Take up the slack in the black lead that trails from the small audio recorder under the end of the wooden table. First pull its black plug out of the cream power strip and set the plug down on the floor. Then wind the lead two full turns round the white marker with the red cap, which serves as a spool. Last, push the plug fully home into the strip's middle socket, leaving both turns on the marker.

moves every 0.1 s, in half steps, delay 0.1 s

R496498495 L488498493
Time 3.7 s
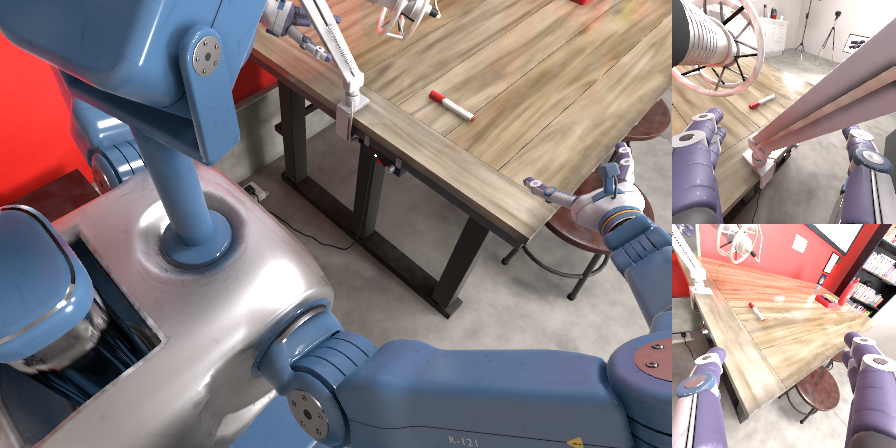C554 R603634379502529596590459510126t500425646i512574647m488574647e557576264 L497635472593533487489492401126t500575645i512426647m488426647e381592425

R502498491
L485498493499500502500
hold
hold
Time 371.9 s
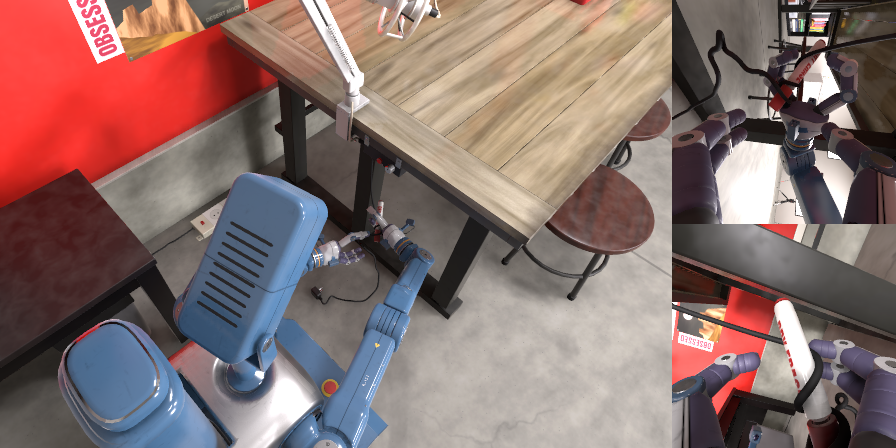C554 R534786469440500580530593523046t500468630i512531631m488531630e535753356 L526792442590514542513401506083t500551645i512451647m488450647e464703409

hold
hold
hold
hold
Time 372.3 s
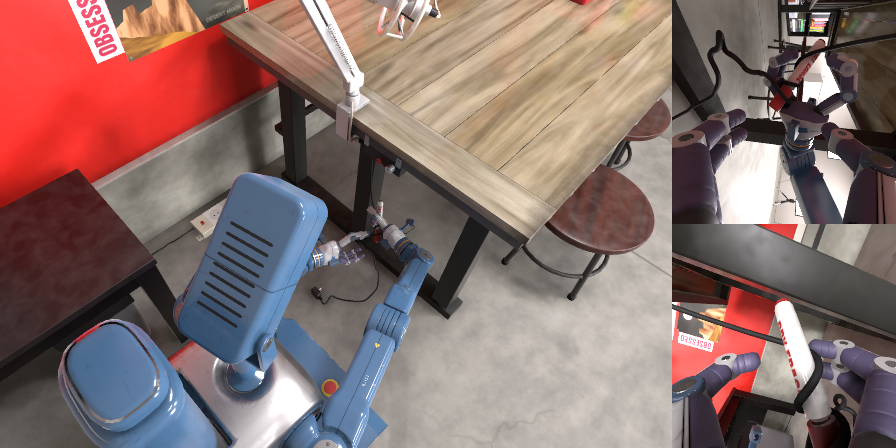C554 R534786469440500580530593523046t500468630i512531631m488531630e535753356 L526792442590514542513401506083t500551645i512451647m488450647e464703409

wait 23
R496496492t500496505i500511513m500511513
Rt500490514i500513516m500513516
R499498492t500489515
Rt500492510
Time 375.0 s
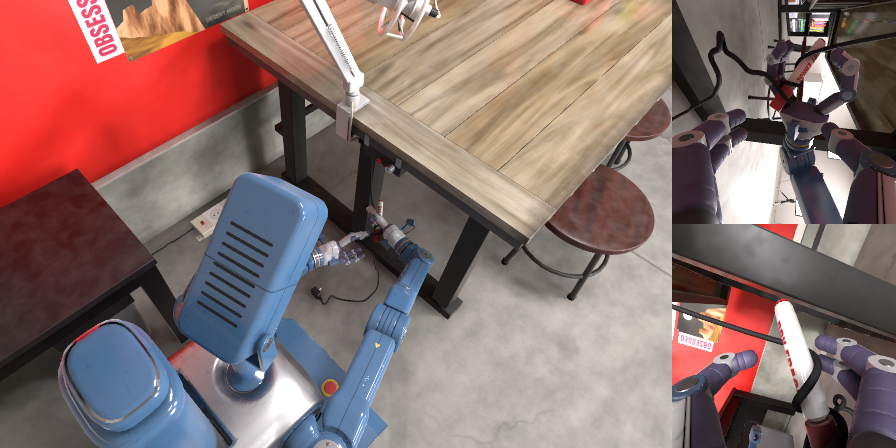C554 R535786469440500580530593523067t500459641i512544645m488544645e535754355 L526792442590514542513401506083t500551645i512451647m488450647e464703409

R500498490
R501496488
R501498488
R500498490t500499500
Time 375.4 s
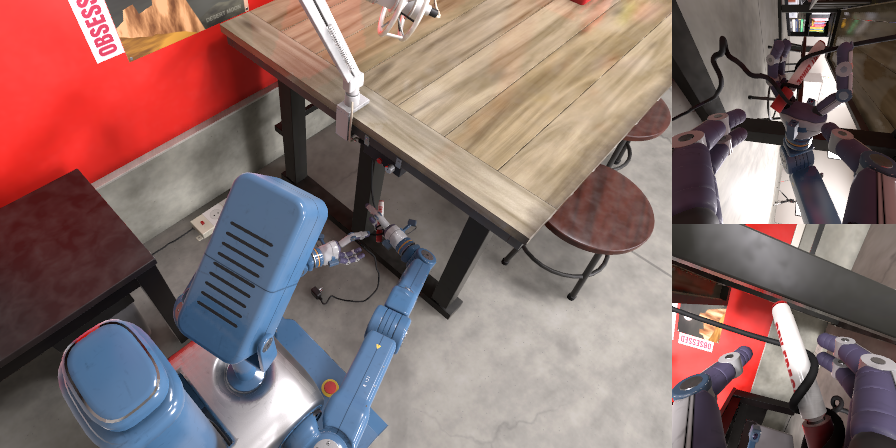C554 R536787469440500580530593523071t500456645i512544647m488544646e535755355 L526792442590514542513401506083t500551645i512451647m488450647e464703409

R500496490500498500500
R501496488
R490562480485498506500e490614480
R491520485495500504500e489612481
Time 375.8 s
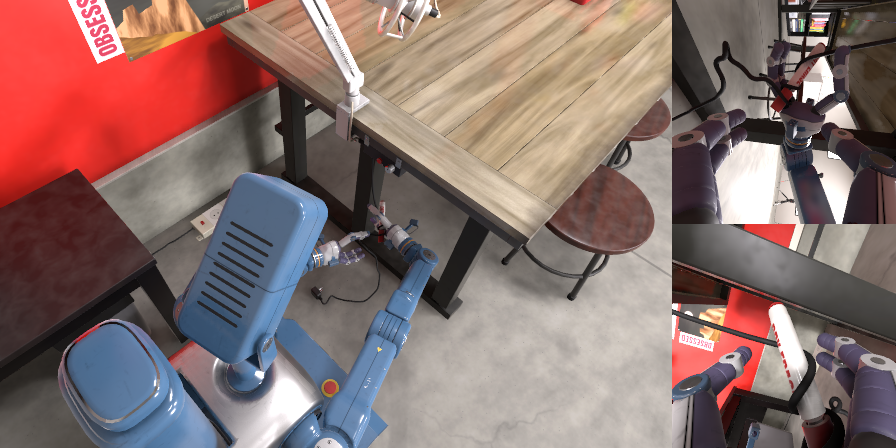C554 R537788469439500579529593522072t500455645i512544647m488544646e536761354 L526792442590514542513401506083t500551645i512451647m488450647e464703409

R499460492510502497500e491560485
hold
hold
hold
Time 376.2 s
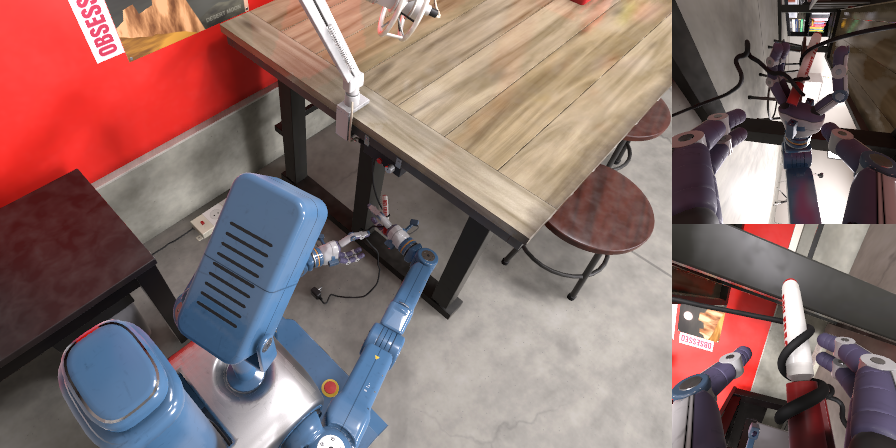C554 R538787469439500579529593523072t500455645i512544647m488544646e534775352 L526792442590514542513401506083t500551645i512451647m488450647e464703409

hold
hold
hold
hold
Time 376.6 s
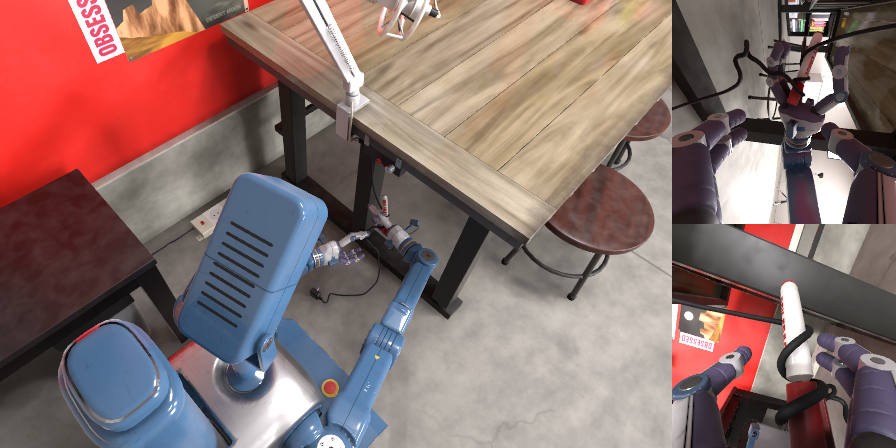C554 R538787469439500579529593523072t500455645i512544647m488544646e534775352 L526792442590514542513401506083t500551645i512451647m488450647e464703409

R491494488
hold
hold
hold
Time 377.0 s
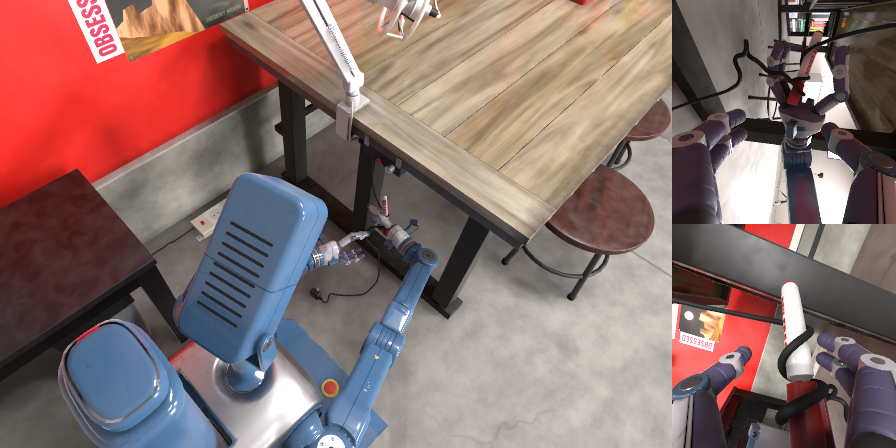C554 R537787469439499579529593523072t500455645i512544647m488544646e534775352 L526792442590514542513401506083t500551645i512451647m488450647e464703409

R502434494516500492500e516400512 L481504498t500493500i500510500m500511500
R502496474500502500500 L462512496
R506526449 L447520497502504501500i500505500m500505500
R517530442490502503500 L446536498502510507500t500498500i500504500m500504500
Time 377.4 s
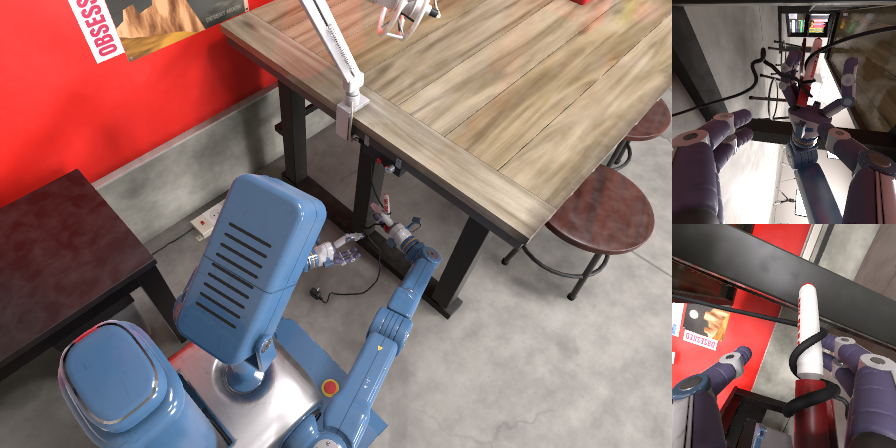C554 R539787466440499580529593524072t500455645i512544647m488544646e537752354 L520795441590514541513401505069t500545645i512458647m488459647e456706418

R527496435 L462538501504520511500
R536500424 L484542501509528515500t500498500
R545502416 L492542501515532517500t500496500i500503500m500503500
R545502413500498500500 L489538501517532518500t500487499i500509499m500509499
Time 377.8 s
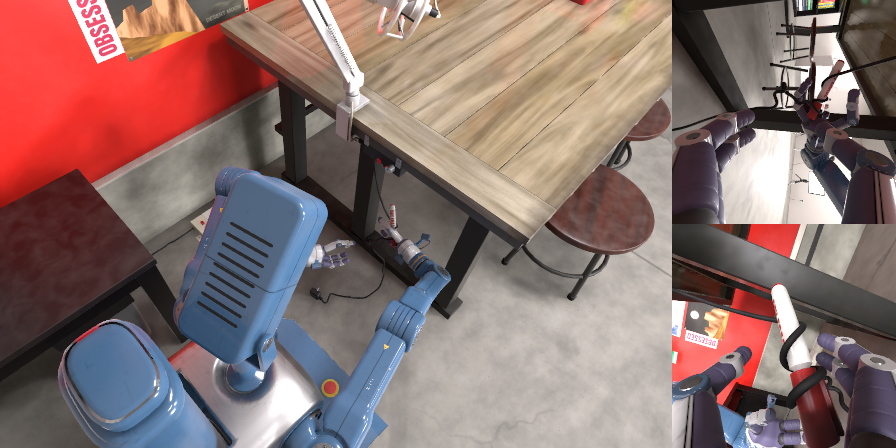C554 R546786453441500581530593523072t500455645i512544647m488544646e541741351 L515803441594520528521402498066t500544645i512460647m488460647e440712430

R536504417502498491500 L486534499518532516500t500497500i500503500m500503500
R529508424505498484500 L484534498519532515500i500499500m500498500
R515510441506498476500 L485530496519530515500
R504514455508498471500 L487528497521528516500
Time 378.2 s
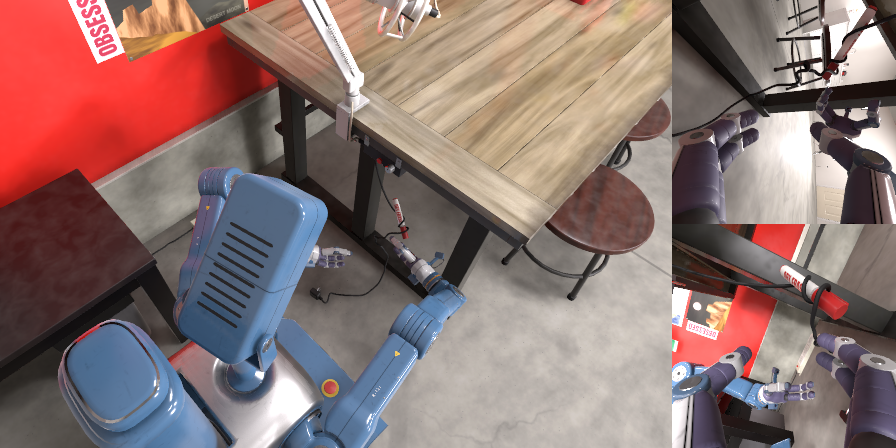C554 R554787437441502581538589525072t500455645i512544647m488544646e547732344 L512811440596528509530407478058t500539645i512463646m488463647e428718436

R499512462509498466500 L487526497521528516500i500498500
R497512462509498466500 L485526496521528516500
R497510462510498467500 L485524496521528516500
R498510463510498467500 L488522496519528518500
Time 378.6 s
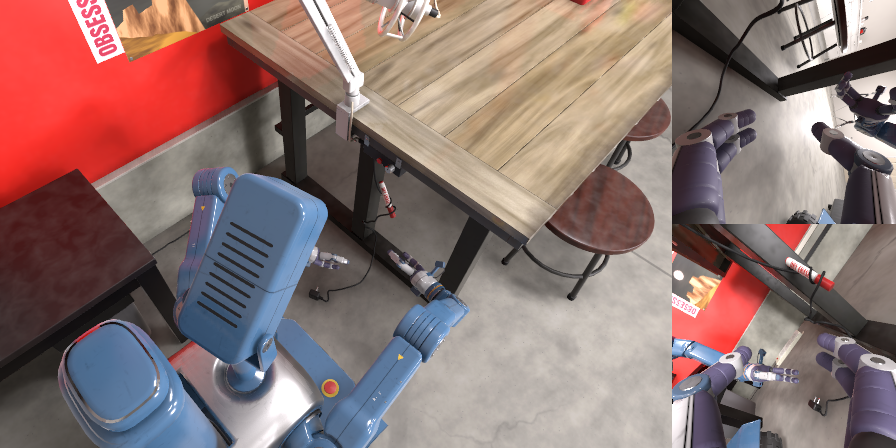C554 R555790429442511581558576531072t500455645i512544647m488544646e549725341 L510818439592539494533416458061t500540645i512461646m488461647e423720437

R498510463510498467500 L488522496521528519500
R498508463509498466500 L487522497521528519500
R499508466509500466500 L487522497521528519500
R497510465511500466500 L488520499521528519500
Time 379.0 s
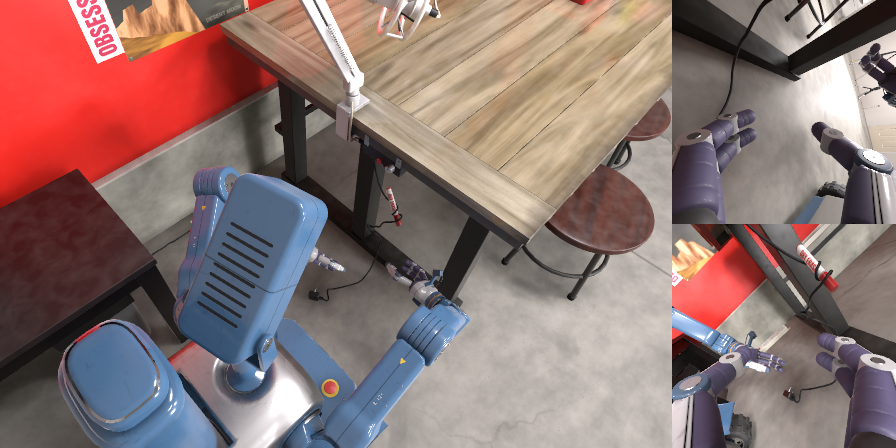C554 R555793421445518582574557537072t500455645i512544647m488544646e549719337 L507823438583553483533428439061t500540645i512461646m488461647e424719437

R498510463510498467500 L490520497521528519500
R498510463509498466500 L488520496521528519500
R497508465510498467500 L487518497520526520500
R499510466510498467500 L488518499520526520500
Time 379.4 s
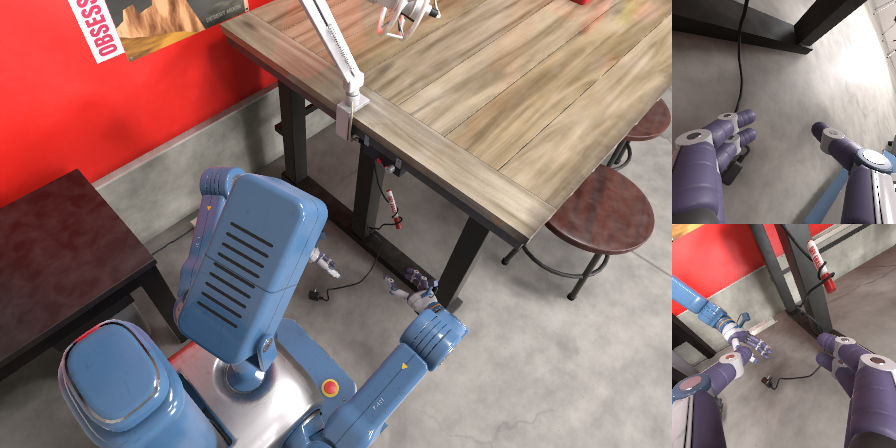C554 R555796414450525583585534541072t500455645i512544647m488544646e550714332 L505828438571567476528443423061t500540645i512461646m488461647e429717435

R500510464509500469500 L487518497520526520500
R499508466509500469500 L487518497520526520500
R498506473508498473500 L487516497518526519500
R497506478506498479500 L488518496518528519500
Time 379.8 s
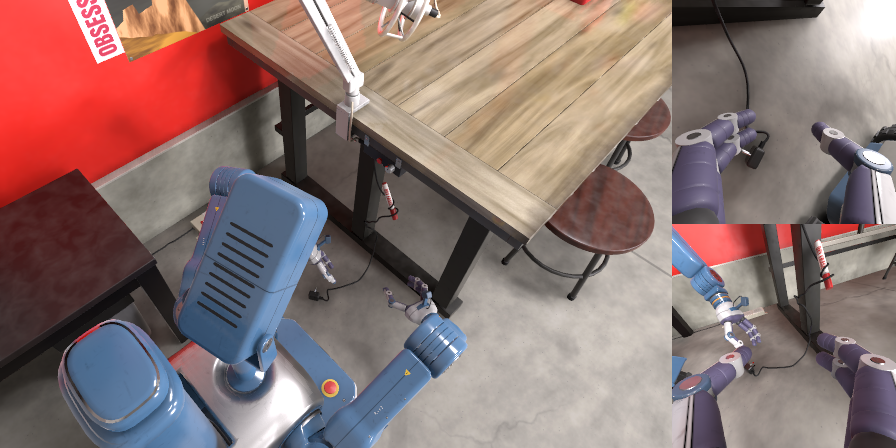C554 R555798407456529585590511543072t500455645i512544647m488544646e551710328 L502833438555580474519458411061t500540645i512461646m488461647e436714432

R499504482504500485500 L487518497521528519500
R498502486503500490500 L485516496521528519500
R498500493502500494500 L485516496518528519500
L485516496518528519500
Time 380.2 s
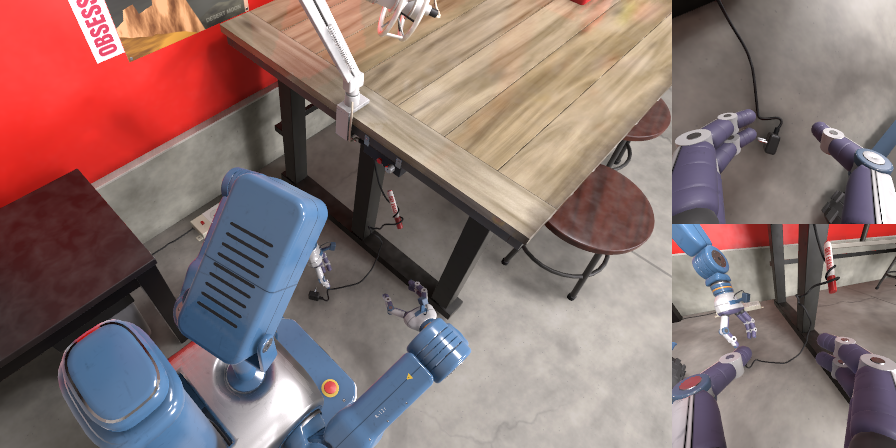C554 R555799403459531586590500543072t500455645i512544647m488544646e552708325 L499837437537590476504473404061t500540645i512461646m488461647e445712428

L486516495518528519500
L486516495518528519500
L485516496518528519500
L485514496518528516500
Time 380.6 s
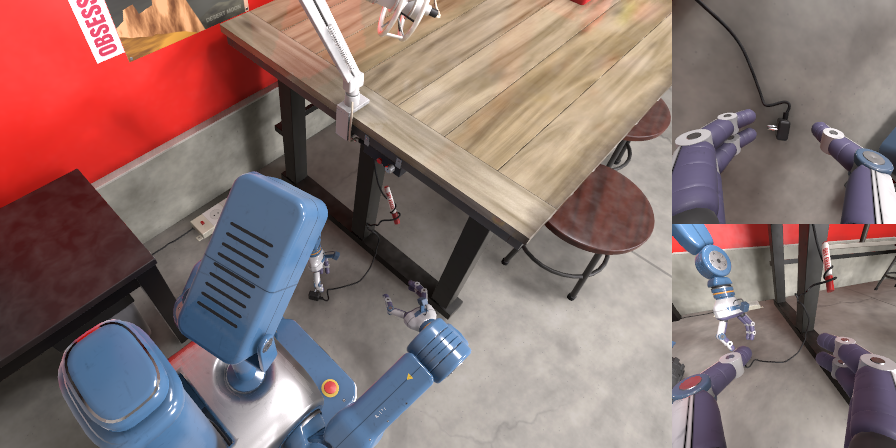C554 R555799404459531586590500543072t500455645i512544647m488544646e552708325 L495842436517597484484487402061t500540645i512461646m488461647e456711422

L486512495518530516500
L488514493517530518500
L489512494515528517500
L491512495513528515500
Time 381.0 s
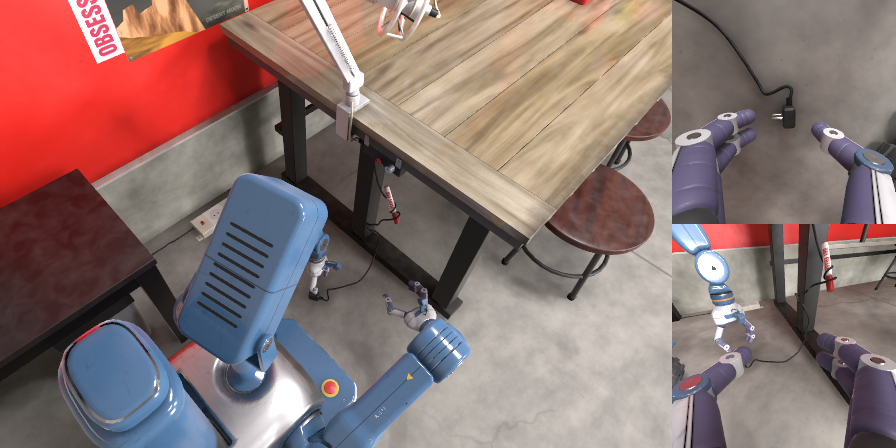C554 R555799404459531586590500543072t500455645i512544647m488544646e552708325 L492845436504600492467494406061t500540645i512461646m488461647e463711417

L491510495513526513500
L492508497510522510500
L494504498507516508500
L498502499506510505500
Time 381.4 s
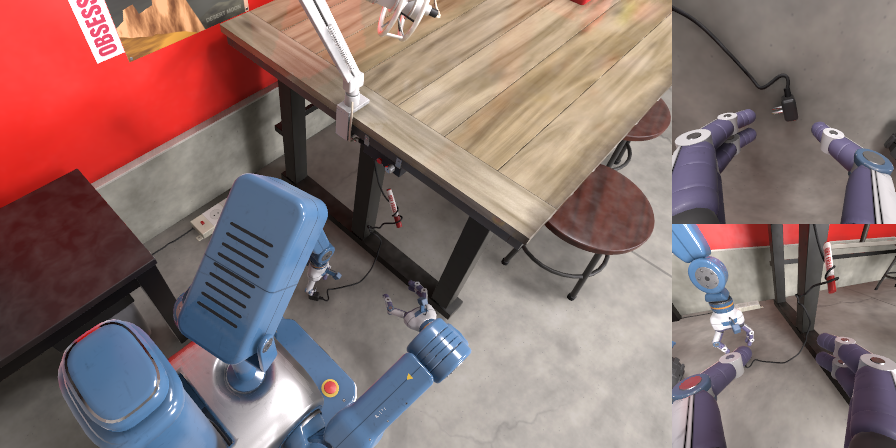C554 R555799404459531586590500543072t500455645i512544647m488544646e552708325 L490847435494600501451498413061t500540645i512461646m488461647e470713412

L498500499
hold
hold
hold
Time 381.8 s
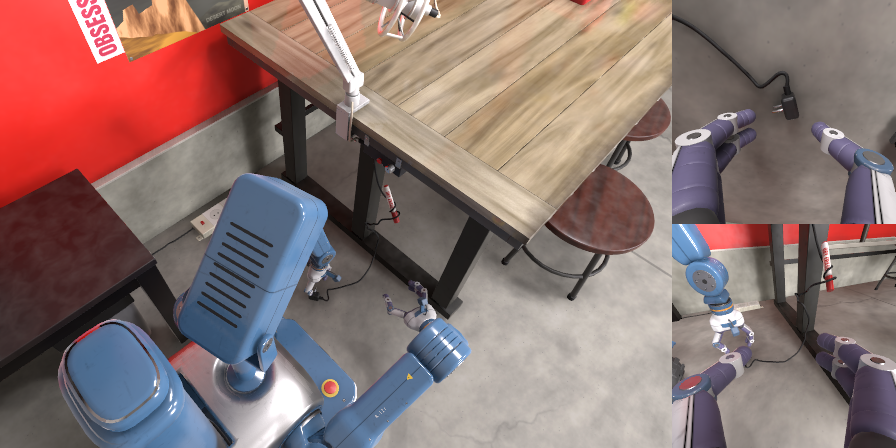C554 R555799404459531586590500543072t500455645i512544647m488544646e552708325 L490847435493600503448499415061t500540645i512461646m488461647e472713410

hold
hold
R500500500
hold
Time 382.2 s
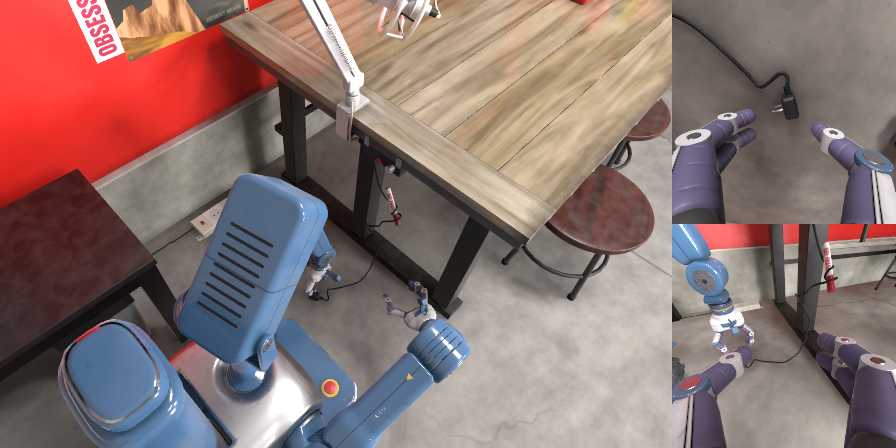C554 R555799404459531586590500543072t500455645i512544647m488544646e552708325 L490847435493600503448499414061t500540645i512461646m488461647e472713410

hold
hold
hold
hold
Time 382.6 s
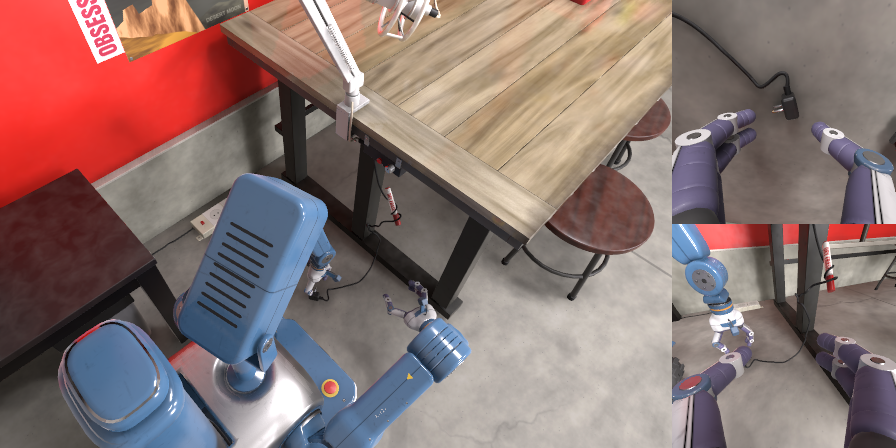C554 R555800404459531586590500543072t500455645i512544647m488544646e552709325 L490847435493600503448499414061t500540645i512461646m488461647e472713410

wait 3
Rt500495501i500504501m500505501
Rt500485503i500514502m500514502
Rt500478502i500523501m500520502
Rt500476499i500521499m500525499
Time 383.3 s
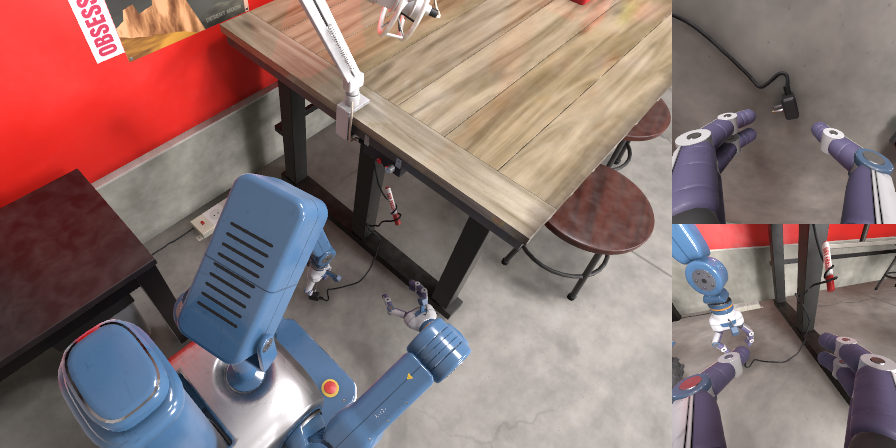C554 R555800404459531586590500543082t500450647i512549648m488549648e552709325 L490847435493600503448499414061t500540645i512461646m488461647e472713410

Ri500518498m500518498
Rt500490498i500510498
Rt500496499
hold
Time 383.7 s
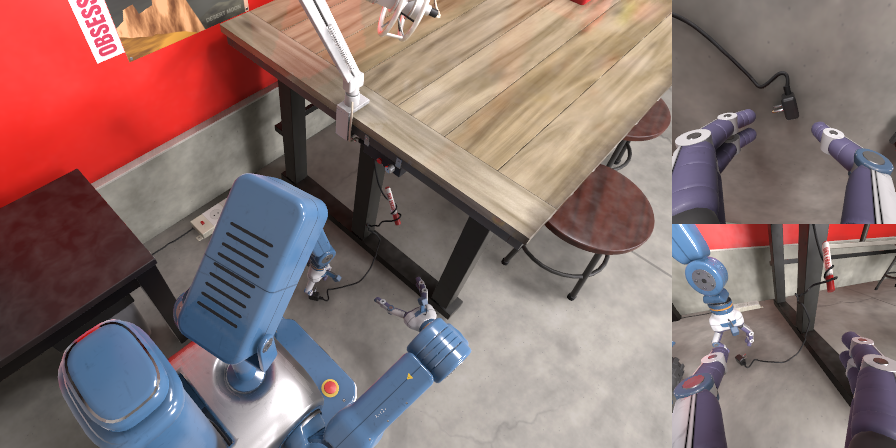C554 R555800404459531586590500543126t500426646i512573647m488573647e552709325 L490847435493600503448499414061t500540645i512461646m488461647e472713410

R500500497t500505500i500494500m500494500
R497506490498498506500t500512500i500488500m500488500 L498502499502498501500
R495514484497498513500i500488500 L498506496502494504500
R493524477498496522500t500510499i500489499m500489499 L498508496502488504500
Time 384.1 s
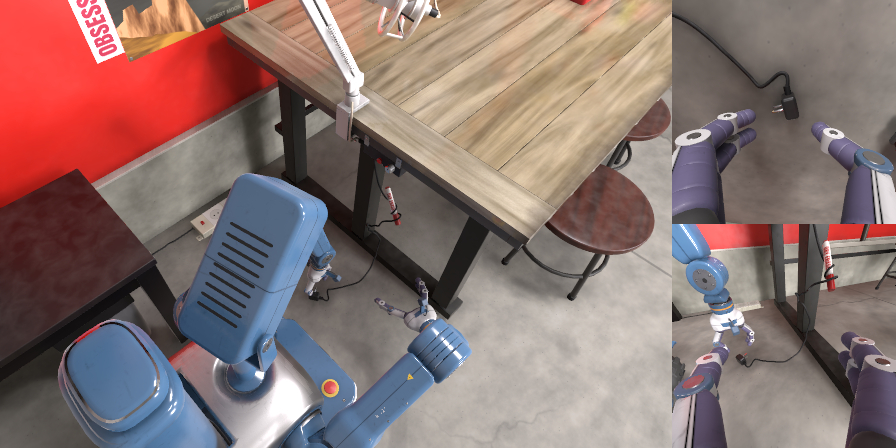C554 R555800403458531585590501544120t500430646i512568647m488567647e553709325 L490848435493600503449499414061t500540645i512461646m488461647e472713410

R490528470496496528500t500507500i500489500m500489500 L498510496504486505500
R488534463496496532500t500506500i500489500m500489500 L496514495504484505500
R488536460496494535500t500506500i500488500m500488500 L495514494504482508500
R489540459495494536500t500506500i500488500m500488500 L495516494504480508500
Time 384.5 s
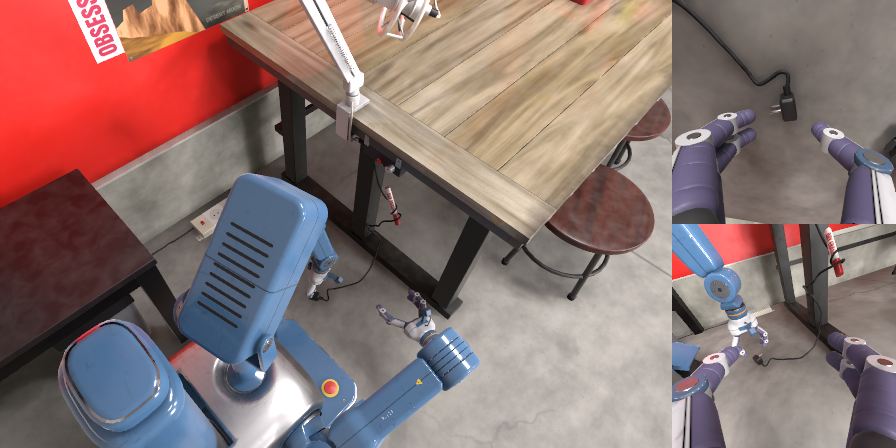C554 R553806397451524584587519546096t500441646i512554647m488554647e559717323 L490850434489599504457499410061t500540645i512461646m488461647e475716409

R487538457495494536500t500507500i500488500m500488500 L496516495505480506500
R487538457495494536500t500508500i500488500m500488500 L496516495505482506500
R489538459495494536500t500509500i500495500m500495500 L498516496504484505500
R488538460495494536500t500509500i500495500m500495500 L498518496502488504500
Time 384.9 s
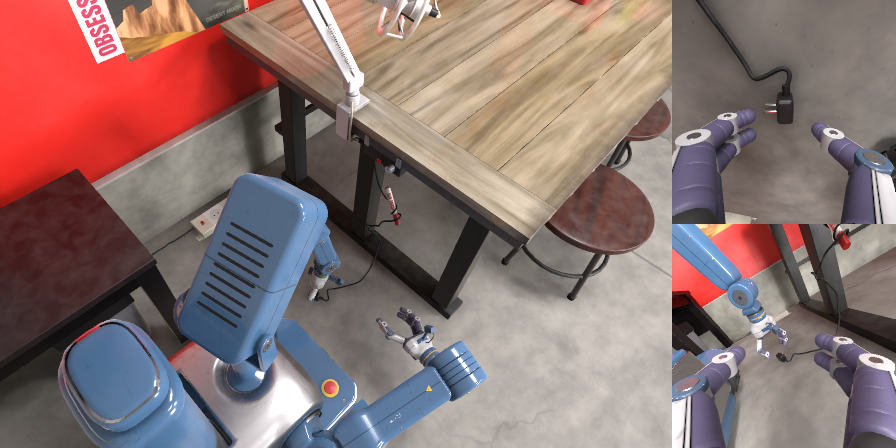C554 R550814388442513580576544548074t500449646i512540647m488540647e566729321 L489854433482598505471500404061t500540645i512461646m488461647e479720408

R486538459495494536500t500509500i500496500m500496500 L497520498
R486538456493494535500t500509500 L498520499
R486540453493494535500t500503499i500497499m500497499 L498520499
R487540455494494534500t500514497i500487498m500487498 L500516500
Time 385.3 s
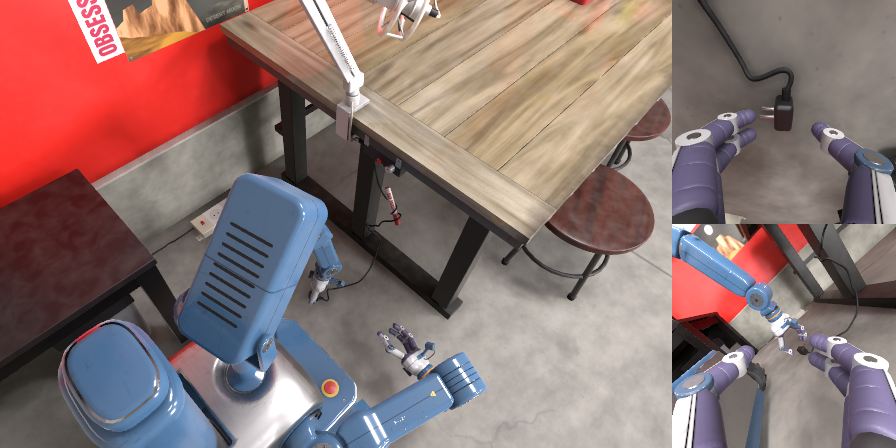C554 R548823379437500577559565548058t500459646i512535647m488535647e570743320 L488859433480598505476500403061t500540645i512461646m488461647e480724409

R487540455496494532500t500505499i500496499m500496499 L500514500
R487536457496494528500t500515498i500491499m500491499 L500508500
R488530463494496524500t500497501i500506501m500506501 L498506499
R491522473495498516500
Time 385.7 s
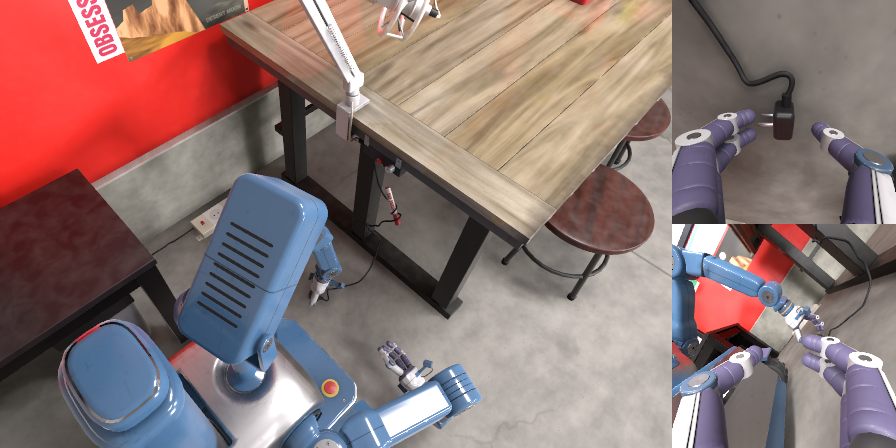C554 R545832368435487575538580547038t500471644i512527645m488527645e571760318 L489862433480598505476500403061t500540645i512461646m488461647e481727410

R493514479499498512500i500507501m500507501
R497506488499498507500
hold
R498498499m500501500
